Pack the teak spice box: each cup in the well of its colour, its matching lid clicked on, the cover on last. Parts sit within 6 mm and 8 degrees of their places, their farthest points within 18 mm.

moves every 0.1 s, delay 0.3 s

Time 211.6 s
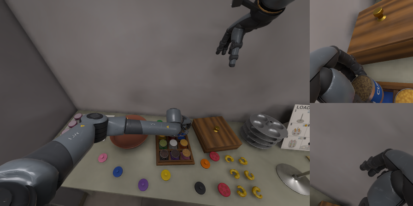C542 R565534354501600499515501599096t517487622i529606623m506607625r482607621e613530272 L545653358500600500422500437040t517480623i526423625m506424624r487458557e444582313

L500508500
L500518500e506504498
L500523499e507507496
L500522500500500500500
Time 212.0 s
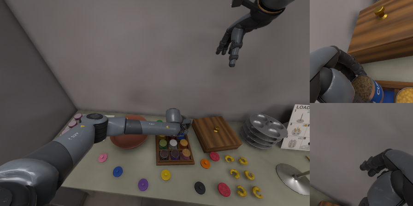C542 R565534354501600499515501599096t517487622i529606623m506607625r482607621e613530273 L545654358500600500423500437040t517480623i526423625m506424624r487458557e444583312

L500519499
L500513500t502480495i499511498m500510497
L500508500t501493499i500504499m500504499
L500504500500500500500t500501500i500499500m500499500
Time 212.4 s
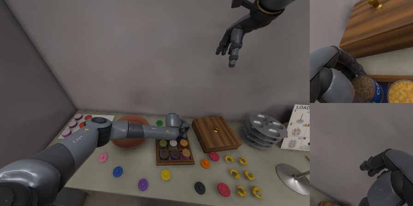C542 R565534354501600499515501599096t517487622i529606623m506607625r482607621e613530272 L545664358499600500422499437040t517480623i526423625m506424624r487458557e447586311

Lt500501500i500498500
Lt500501500i500498500m500498500
Lt500502500i500498500m500498500
Lt500507500i500495500m500494500r500501501
Lr500501505
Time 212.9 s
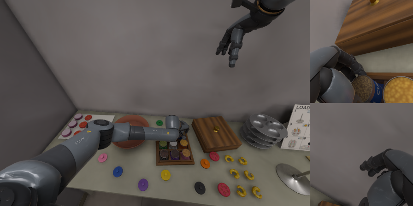C542 R565534354501600499515501599096t517487622i529606623m506607625r482607621e613530273 L545667358499600500422499437045t517483624i526421625m506422624r487458557e448588310

Lt500504500i500498500m500498500r500501505
L500498500i500501500r500501506
L500491500r500501505
L500482500
L500476501r500500502
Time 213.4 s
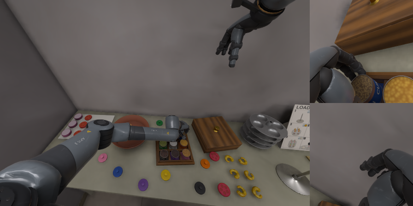C542 R565534354501600499515501599096t517487622i529606623m506607625r482607621e613530273 L545667358499600500422499437056t516489624i527417625m506417624r487459562e448588309

L499475505t500503500i500497500m500497500r500500501
L496481517500498500500t500508500i501491500m500492500r500500501
L492489529500496500500i501492500
L489498540500494500500e510491505
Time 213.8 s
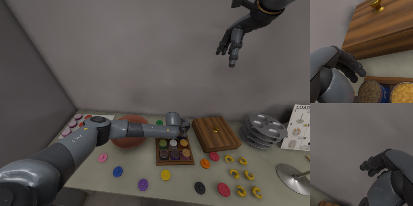C542 R565534354501600499515501599096t517487622i529606623m506607625r482607621e613530273 L545659359500600500423499437055t516489624i527418625m506418624r487460566e446585311

L489505545500494500500e518493503
L490515539500495500500e522500499
L492521530501496500500e525506496
L496523517501497500500e522508493
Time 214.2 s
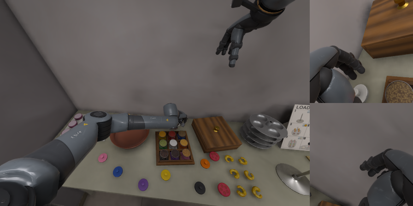C542 R565534354501600499515500599096t517487622i529606623m506607625r482607621e613530273 L541655373500600500427500432070t516496624i528410625m506410624r487460567e448581314

L498519507
L499512502
hold
hold
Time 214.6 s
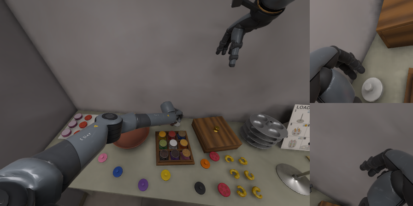C542 R565534354501600499515501599096t517487622i529606623m506607625r482607621e613530272 L538664384500600500431500428071t516497624i528410625m506410624r487460567e458582312

hold
L500508500t500499500i500501500m500501500
L500515499t500497500i500503500m500503500
L500516499t500495500i500505500m500505500
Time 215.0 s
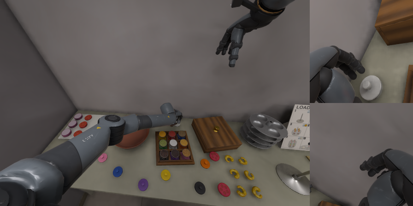C542 R565534354501600499515501599096t517487622i529606623m506607625r482607621e613530273 L538665384500600500431500428071t516497624i528410625m506410624r487460567e460583311

L500513500t500495500i500505500m500505500
L500508500t500495500i500505500m500505500
Lt500496500i500505500m500505500
Lt500496500i500505500m500505500
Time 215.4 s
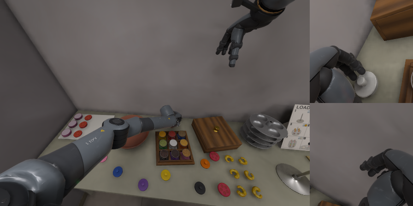C542 R565534354501600499515501599096t517487622i529606623m506607625r482607621e613530273 L538671384500600500431500428063t516493624i527414625m506414624r487460567e464585309

Lt500496500i500505500m500505500
Lt500496500i500505500m500505500
Lt500496500i500505500m500505500
Lt500496500i500505500m500505500
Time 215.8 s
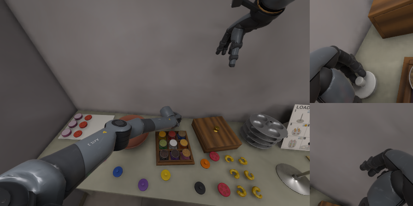C542 R565534354501600499515501599096t517487622i529606623m506607625r482607621e613530273 L538672384500600501431500428053t516488624i527420625m506419624r487460567e466586308

Lt500496500i500505500m500505500
Lt500496500i500505500m500505500
Lt500496500i500505500m500505500
Lt500496500i500505500m500505500
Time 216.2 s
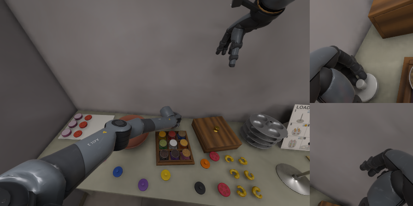C542 R565534354501600499515501599096t517487622i529606623m506607625r482607621e613530273 L538672384500600501431500428042t517484624i526426625m506426624r487460567e466586308

Lt500496500i500505500m500505500
Lt500495500i500505500m500505500
Lt500495500i500505500m500505500
Lt500495500i500505500m500505500
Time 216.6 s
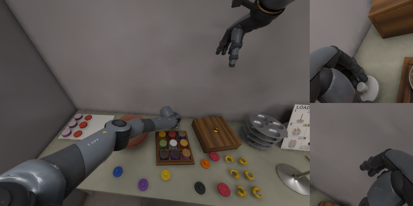C542 R565534354501600499515501599096t517487622i529606623m506607625r482607621e613530273 L538672384500600501431500428031t517479624i525432625m506432625r487460567e466586308

Lt500495500i499505500m500505500
Lt500495500i499505500m500505500
Lt500495500i499506500m500505500
Lt500495500i499506500m500505500
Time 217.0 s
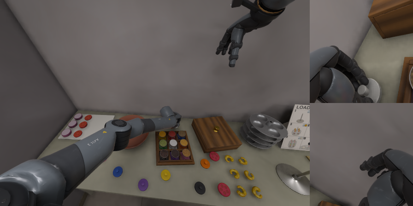C542 R565534354501600499515501599096t517487622i529606623m506607625r482607621e613530273 L538672384500600501431500428019t517474624i525438625m506438625r487460567e466586308

L500501500t500499500i500502500m500501500
L500502500t501489497i500505498m500504498r500500499
Lt502479493i499509496m500508496r500500497
L500502500t503473489i499513494m500511493
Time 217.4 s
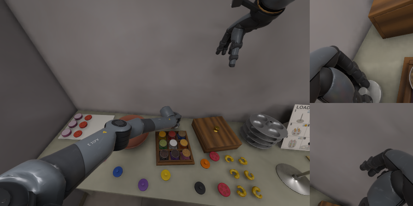C542 R565534354501600499515501599096t517487622i529606623m506607625r482607621e613530273 L538672384500600501431500428011t517470624i524443626m506443625r487460567e466586308

Lt503475490m500511494r500500497
L500501500t503475490i499514494m500513494r500500497
Li499514495r500500497
Lr500500497
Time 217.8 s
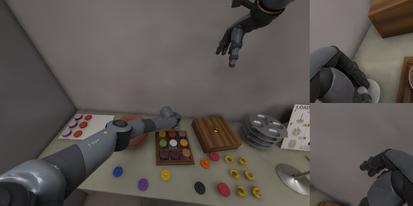C542 R565534354501600499515501599096t517487622i529606623m506607625r482607621e613530273 L538673384500600501431500428007t516467623i524444625m506443624r487460564e467586307

hold
L500500500r500499497
L500493499
L500483498
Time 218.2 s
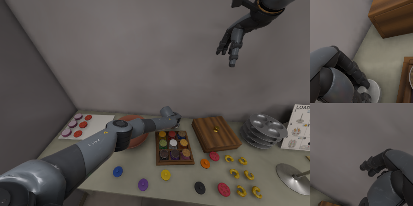C542 R565534354501600499515500599096t517487622i529606623m506607625r482607621e613530273 L538673384500600501431500428007t516467623i524444625m506444625r487460560e467586307

L498474494r500499498
L496469488
L495470479e461489510
L493473470
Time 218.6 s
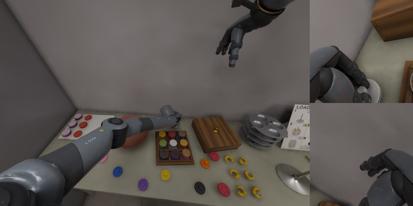C542 R565534354500600499515501599096t517487622i529606623m506607625r482607621e613530272 L538668384499600501431500428007t516467623i524444625m506444625r487459558e463585309

L492479462499501500500
L491484456
L489491452499501500500
L489495452
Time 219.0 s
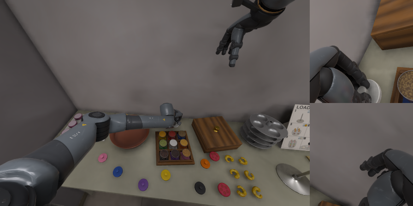C542 R565534354500600499515501599096t517487622i529606623m506607625r482607621e613530273 L536656373500600501431500428007t516467623i524444625m506444625r487458556e446581313

L490499453499501500500e476506491
L491503458e481505491
L493507469
L496508480499501500500
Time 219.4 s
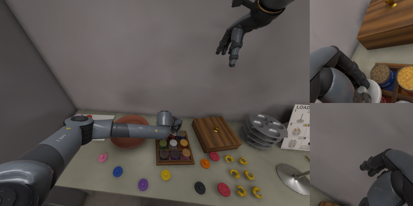C542 R565534354500600499515501599096t517487622i529606623m506607625r482607621e613530273 L532652353500600500430500429007t516467623i524444625m506444625r487458556e431584310

L499506490
L500503498
L500501500
hold
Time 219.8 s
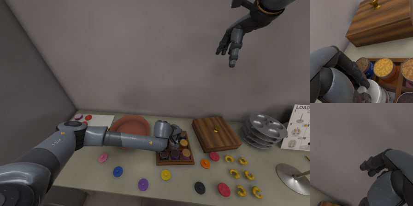C542 R565534354501600499515501599096t517487622i529606623m506607625r482607621e613530273 L529655341500600500429500430007t516467623i524444625m506444625r487458556e425587307

L500501500
L500506500t504476491i499514494r500499500
L500511500
L500512501500500499500
L501511500
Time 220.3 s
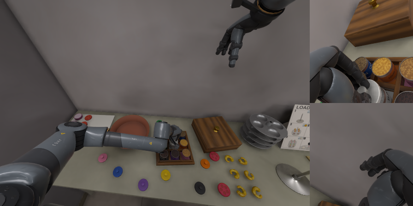C542 R565534354501600499515501599096t517487622i529606623m506607625r482607621e613530273 L529655341500600499429499430007t516467623i524444625m506444625r487458556e425587306

L500513500
L500514500
L499517500
L498519500500500501500t503474490i499513495m500511494
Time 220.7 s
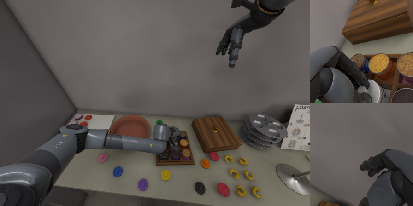C542 R565534354501600499515501599096t517487622i529606623m506607625r482607621e613530272 L529660341501600499429500430007t517467623i524444625m506444624r486457556e426590305

L498513500
L498505501
L499499501e497497502
L499496500
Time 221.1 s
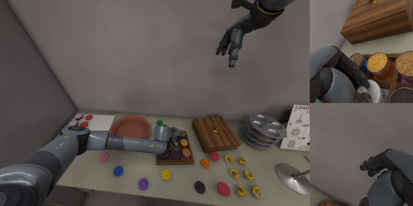C542 R565534354501600500515500599096t517487622i529606623m506607625r482607621e614530274 L530662343501600500429501430007t517467623i524444625m506444624r486457556e428591306

L499495499
hold
hold
hold
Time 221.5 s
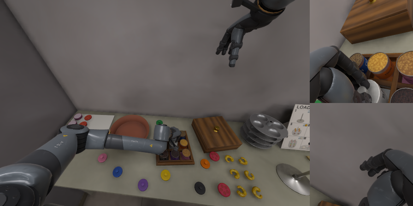C542 R565534354500600499515501599096t517487622i529606623m506607625r482607621e613530272 L529660341500600499429500430007t517467623i524444625m506444624r486457556e426589305

L500500501
hold
hold
hold
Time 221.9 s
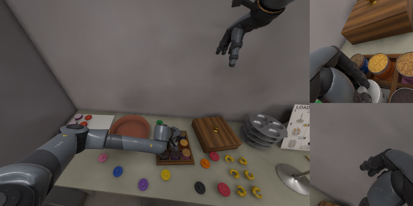C542 R565534354501600499515500599096t517487622i529606623m506607625r482607621e613530273 L529660341500600500429500430007t517467623i524444625m506444624r486457556e426589305

L500502499t502482494i499509496m500508496
L501505499t501495499i500503499m500503499
Lt500501500i500499500m500499500
L500501500t500501500i500499500m500499500
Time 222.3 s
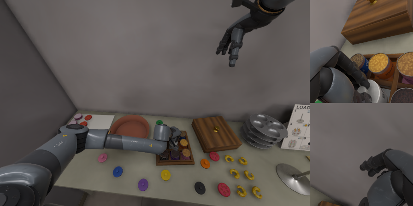C542 R565534354501600499515501599096t517487622i529606623m506607625r482607621e613530273 L529660341500600500429500430007t517467623i524444625m506444624r486457556e426589305

L499500500t500501500i500498500m500498500
L499499500t500502500i500498500m500498500
L500498500t500506500i501492500m500492500r500501502
L500498500t500508500i501487500m500487500r500502506
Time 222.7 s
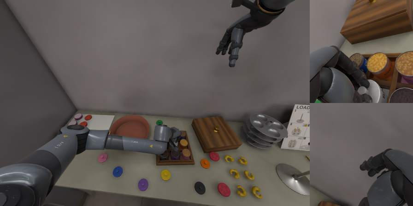C542 R565534354501600499515501599096t517487622i529606623m506607625r482607621e613530273 L529661341500600500429500430011t517470623i524443625m506443625r486457556e426590305

Lt500505500i501490500m500490500r500503507
Lt500501500i500496500m500496500r500502506
Lr500500505
hold
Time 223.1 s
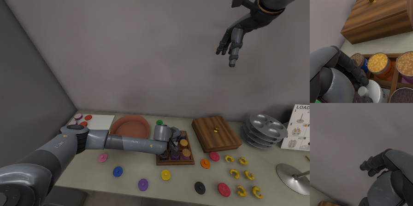C542 R565534354501600499515501599096t517487622i529606623m506607625r482607621e613530273 L529660341500600500429500430024t517475623i525435625m506435625r487458559e426589305

L500498500
L500491500r500500501
L499484502
L498482506
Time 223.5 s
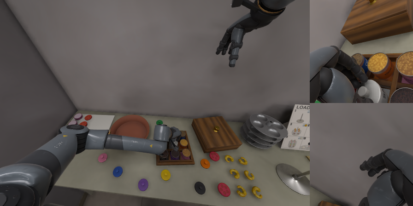C542 R565534354501600499515501599096t517487622i529606623m506607625r482607621e613530273 L529660341500600500429500430029t517476623i526431625m506431625r487460566e426589305

L496484512
L490491524
L485497535e496484507
L481499544
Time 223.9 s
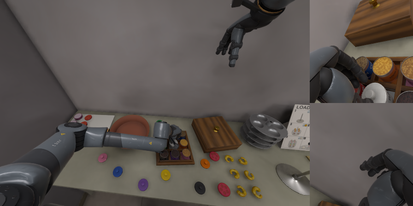C542 R565534354501600499515501599096t517487622i529606623m506607625r482607621e613530273 L529655342501600500429500430029t517476623i526431625m506431625r487460567e425587306

L479500548
L480502548
L480504547500500501500
L480508546
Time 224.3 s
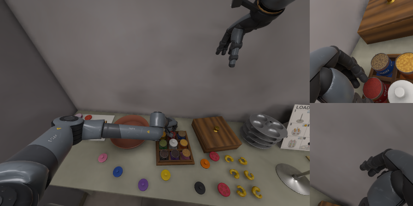C542 R565534354501600499515500599096t517487622i529606623m506607625r482607621e613530273 L523652357500600500429500430029t517476623i526431625m506431625r487460567e423581309

L482512544
L484518537
L488522528e520503503
L492522517e518506502
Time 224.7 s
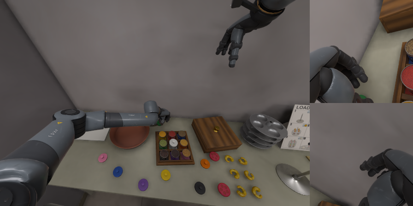C542 R565534354501600499515500599096t517487622i529606623m506607625r482607621e613530273 L514654377500600499429499430029t517476623i526431625m506431625r487460567e427576313

L496519508e514507500
L499511502
hold
L500500500
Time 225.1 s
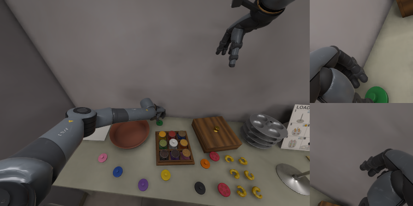C542 R565534354501600499515501599096t517487622i529606623m506607625r482607621e613530272 L508663390500600500429500430029t517476623i526431625m506431625r487460567e435577314

hold
hold
L500507499t500497500i500503500m500503500
L500514498t500496499i500503499m500502499
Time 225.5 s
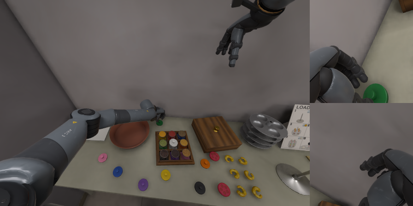C542 R565534354501600499515501599096t517487622i529606623m506607625r482607621e613530273 L508666391500600500429500430029t517476623i526431625m506431625r487460567e437578314

L500516499t501488497i499507498m500506498r500500498
L501513500501500500500t500497500i500505500m500504500r500501500
L500508500i500502501m500503501r500500501
L500504500t499501502i500502501m500503501r500500501
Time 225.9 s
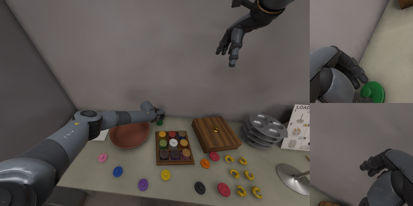C542 R565534354501600499515501599096t517487622i529606623m506607625r482607621e613530273 L508669391500600500429500430023t517473623i525434624m506433624r487460567e439580314

L500502500t500498501i500505500m500504500
L500502500t500496500i499506500m500505500
Lt500494500i499506500m500505500
L500502500i500500499m500499500
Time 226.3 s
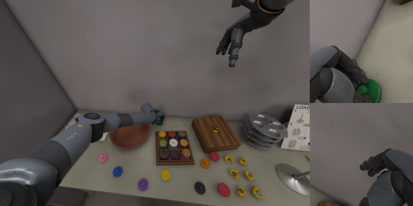C542 R565534354501600499515501599096t517487622i529606623m506607625r482607621e613530273 L508673391500600501429500430016t517470624i525438625m506438625r487460567e441582313

Lt501492498i500505498m500503498r500500499
Lt502483494i499509497m500508496r500500497
Lt503475489i499514495m500513494
Lt503476490i499514495r500500497
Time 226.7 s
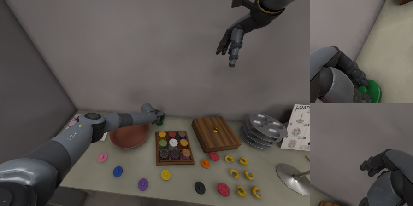C542 R565534354501600499515500599096t517487622i529606623m506607625r482607621e613530273 L508673391500600501429500429011t516468624i525441625m506440625r487460567e441582313

L499500499t503476490i499514494m500513494r500500497
L500492499r500500497
L500481498i499514495r500500497
L501471492r500500497
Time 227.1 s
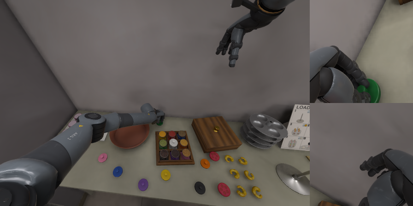C542 R565534354501600499515501599096t517487622i529606623m506607625r482607621e613530273 L508673391500600501429500430007t516465623i524443625m506441624r487460563e442582313

L501468484
L502470473r500499498
L502474464e468491495
L503481456499499500500e470496491
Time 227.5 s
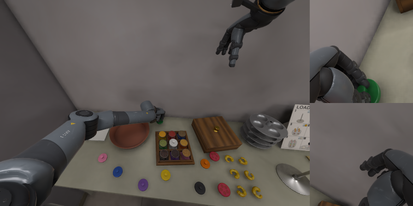C542 R565534354500600499515501599096t517487622i529606623m506607625r482607621e613530272 L508664388500600501429500430007t516465623i524443625m506442624r487460559e435579313

L504487450r500499499e473502488
L504492447e476506486
L504496446e480509486
L504499448e485510487
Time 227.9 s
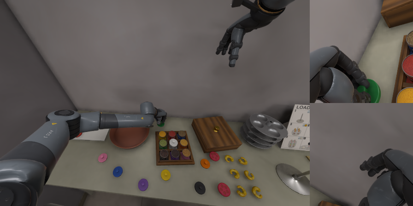C542 R565534354500600499515501599096t517487622i529606623m506607625r482607621e613530273 L510654372500600501430500429007t516465623i524443625m506442624r487459558e422576311

L504503453e489511488
L503506465e494510490
L502508477e497509493
L501506489500499500500e499505496
